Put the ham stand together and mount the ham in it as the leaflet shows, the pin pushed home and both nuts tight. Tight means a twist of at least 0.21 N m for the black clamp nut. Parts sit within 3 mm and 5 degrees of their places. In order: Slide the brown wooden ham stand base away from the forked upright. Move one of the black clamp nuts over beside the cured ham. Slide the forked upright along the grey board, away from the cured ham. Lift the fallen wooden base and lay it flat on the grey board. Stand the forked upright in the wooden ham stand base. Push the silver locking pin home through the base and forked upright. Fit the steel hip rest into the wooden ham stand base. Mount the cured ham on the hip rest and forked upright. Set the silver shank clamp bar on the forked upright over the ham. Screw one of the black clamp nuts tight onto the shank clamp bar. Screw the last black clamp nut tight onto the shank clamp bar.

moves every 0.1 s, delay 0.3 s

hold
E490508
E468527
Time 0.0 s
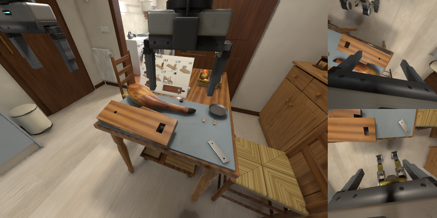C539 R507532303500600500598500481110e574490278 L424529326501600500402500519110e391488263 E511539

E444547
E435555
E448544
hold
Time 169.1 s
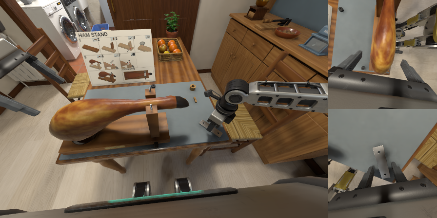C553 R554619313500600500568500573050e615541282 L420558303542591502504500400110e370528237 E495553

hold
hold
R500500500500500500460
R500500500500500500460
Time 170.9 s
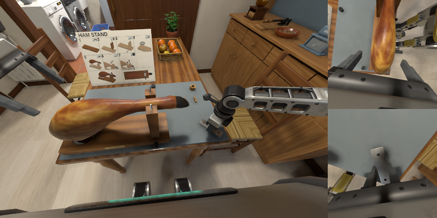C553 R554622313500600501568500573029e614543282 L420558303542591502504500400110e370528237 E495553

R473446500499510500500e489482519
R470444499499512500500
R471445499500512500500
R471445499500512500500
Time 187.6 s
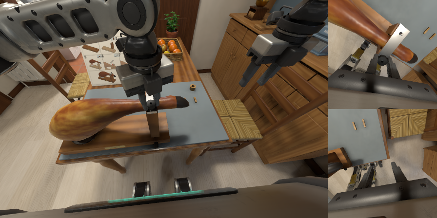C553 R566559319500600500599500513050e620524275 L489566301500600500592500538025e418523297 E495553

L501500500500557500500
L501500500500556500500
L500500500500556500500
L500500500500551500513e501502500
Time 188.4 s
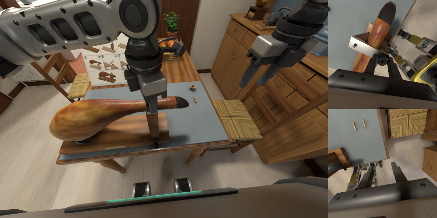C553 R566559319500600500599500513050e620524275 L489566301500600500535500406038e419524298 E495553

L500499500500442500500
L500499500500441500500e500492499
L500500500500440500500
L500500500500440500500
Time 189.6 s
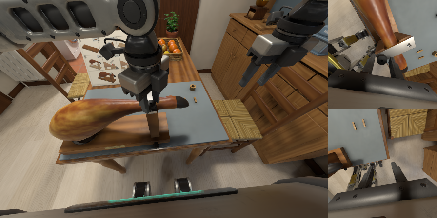C553 R566559319500600500599500513050e620524275 L489565301500600500545500589038e417517296 E495553

L500500500500441500500e500489497
L500500500500440500500
L500500500500440500500
L500500500500440500500e500488497
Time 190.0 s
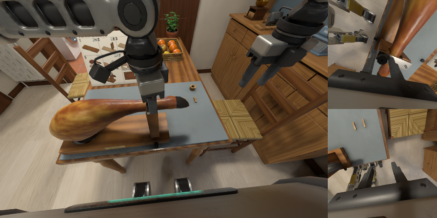C553 R566560319500600500599500513050e620524275 L489566301500600500458500591038e417514295 E495553

L500500500500441500500
L500499500500441500500
L500500500500440500500e501487496
L500500500501440500500
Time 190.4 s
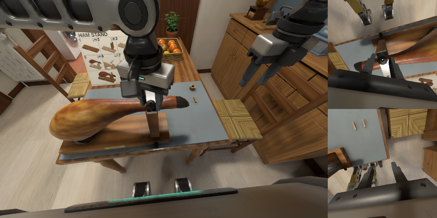C553 R566559319500600500599500513050e620524275 L489566301500600500403500524038e417508294 E495553

L500500500501441500500
L500500500500446499482
hold
L500500500500503500500
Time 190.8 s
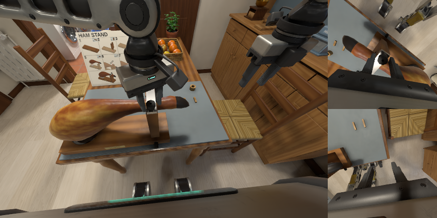C553 R566560319500600500599500513050e620524275 L489566301499600501421500439038e418503293 E495553

L500500501500532500500e500504501
L500500501500551500500
L500500501500559500500
L500500501500560500500
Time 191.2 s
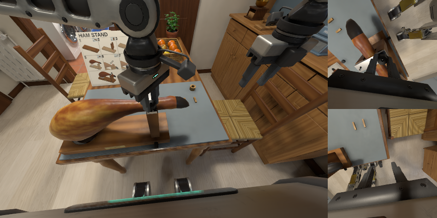C553 R566560319500600500599500513050e620524275 L489566301500600500438500422026e418501292 E495553

L500500500500559500500e499509503
L500500500500559500500
L500500500500560500500
L500500500500560500500
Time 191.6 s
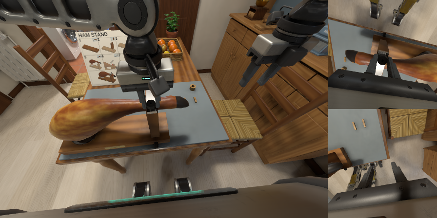C553 R566559319500600500599500513050e620524275 L489565301501600500400501497026e417506293 E495553

L500500500500560500500
L500500500500560500500e501508502
L500500501500560500500
L499500501500560500500
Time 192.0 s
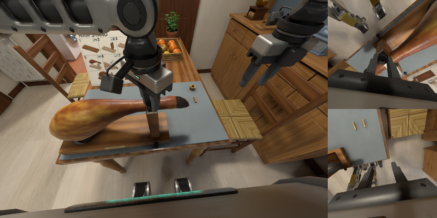C553 R566559319500600500599500513050e620524275 L489566301501600500435501576026e417511295 E495553

L499500501500559500500
L499500501500559500500e503507502
L500500501500560500500
L500500501500560500500
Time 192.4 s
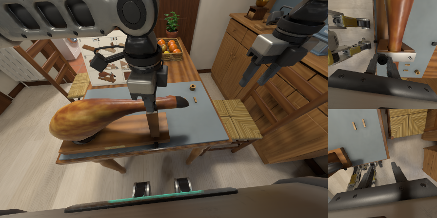C553 R566559319500600500599500513050e620524275 L489565301501600499519501598026e417515296 E495553

L500500501500560500500e501504501
L500500501501560500500
L500500501501560500500
L500500501500559500500
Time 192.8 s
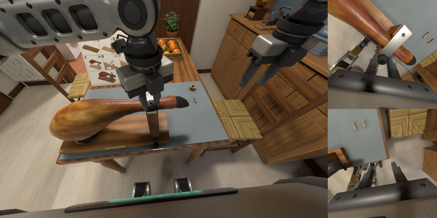C553 R566559319500600500599500513050e620524275 L489566301500600499588500547026e417519297 E495553

L500500501500559500500
L500500501501560500500
L500500501500560500500e502504501
L500500501500556500500
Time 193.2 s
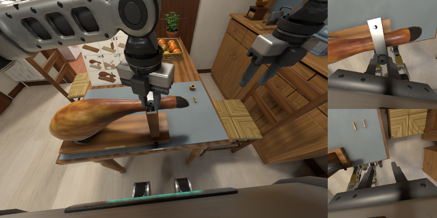C553 R566559319500600500599500513050e620524275 L489566300500600499592500461026e418522297 E495553

L501500501500535500500
L501500501500513500500
hold
hold
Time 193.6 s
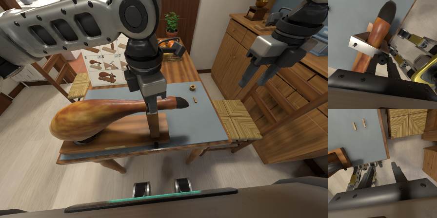C553 R566560319500600500599500513050e620524275 L489566301499600500533500406026e419525298 E495553

L500500500500500500500
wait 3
L501500501500492500512
L501500501500483499500
L501500501501465499500
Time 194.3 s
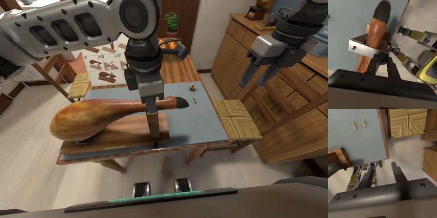C553 R566560319500600500599500513050e620524275 L489566300499600500528500404026e419525298 E495553

L501500501501449500500
L500500501500441500500
L500500500500440500500e499493499
L500500500500440500500
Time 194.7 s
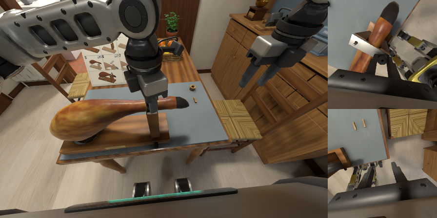C553 R566560319500600500599500513050e620524275 L489566301499600500553500415026e419525298 E495553

L500500500501440500500
L500500500501441500500e499492499
L500500500500441500500
L500500500500440500500
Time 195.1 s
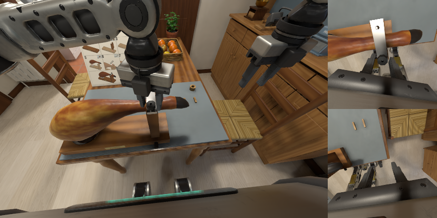C553 R566560319500600500599500513050e620524275 L489566301500600499599500488038e418523297 E495553

L500500500500440500500e499491498
L500499500500441500500
L500499500500440500500
L500500500500440500500
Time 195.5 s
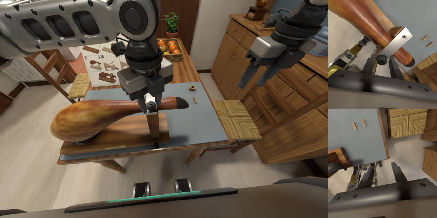C553 R566561319500600500599500513050e620524275 L489567301500600500572500570038e418521297 E495553

L500501500500440500500e499491498
L500500500500441500500
L500499500501441500500
L500500500500440500500e499488497
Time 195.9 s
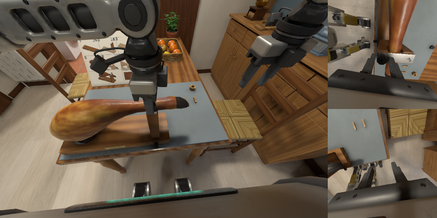C553 R566560319500600500599500513050e620524275 L489566301500600500490500600038e417517296 E495553

L500500500500440500500
L500500500500440500500
L500500500500441500500
L500500500500441500500
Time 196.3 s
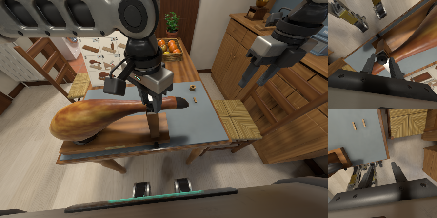C553 R566560319500600500599500513050e620524275 L489566301500600500416500555038e417512295 E495553

L500500500501440500500e501487496
L500500500501440500500
L500500500500446500482
hold
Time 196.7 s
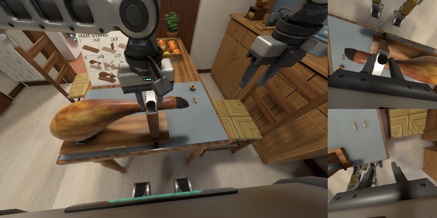C553 R566560319500600500599500513050e620524275 L489566301500600500405500469038e417508294 E495553

L500500500500503500500
L500500501500532500500e498504501
L500500501500551499500
L500500500500558500500
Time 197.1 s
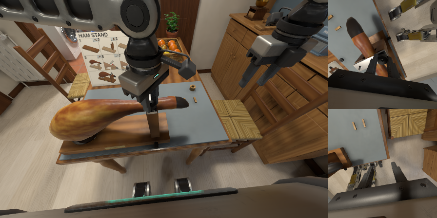C553 R566560319500600500599500513050e620524275 L489566301499600500448500415026e418504293 E495553

L500500500500560500500
L500500500500560500500e500510503
L500500500500560500500
L500500500500560500500
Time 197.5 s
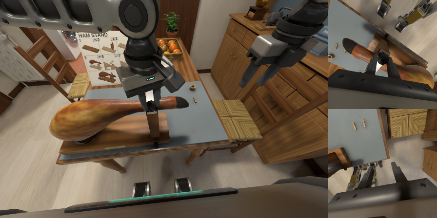C553 R566560319500600500599500513050e620524275 L489566301500600500407500464026e417507294 E495553

L500500500500559500500e500508502
L500500500500559500500
L499500500500560500500
L499500500500560500500
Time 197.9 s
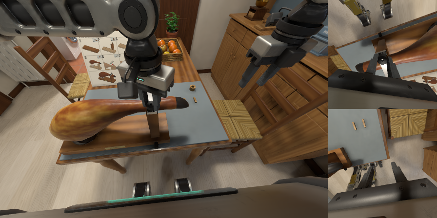C553 R566560319500600500599500513050e620524275 L489566301501600500414500550026e417513295 E495553

L499500501500560500500
L500500501500560501500e502506502
L500500501500559501500
L500500501500559500500
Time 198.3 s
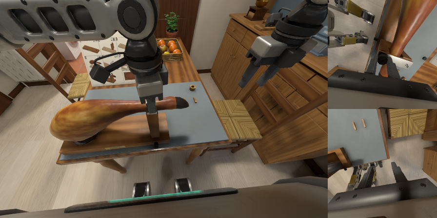C553 R566560319500600500599500513050e620524275 L489567301501600500485500599025e417517296 E495553

L500500501500560500500
L500500501500560500500e502505501
L500500501500560500500
L500500501500560500500
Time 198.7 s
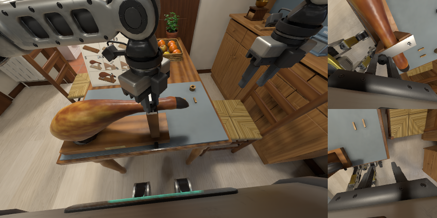C553 R566560319500600500599500513050e620524275 L489567301500600499568500574025e417520297 E495553

L500500501500560500500
L500500501500559501500e502503501
L500500501500559501500
L500500501500560500500
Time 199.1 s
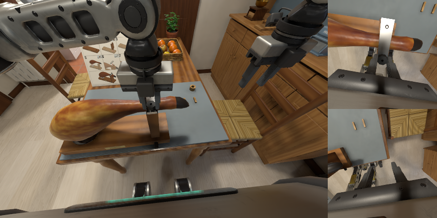C553 R566560319500600500599500513050e620524275 L489566301500600500600500493025e418523297 E495553

L500500501500555500513
L500500501500528500500
L500500501500497500500
L500500500500468500500e500492499
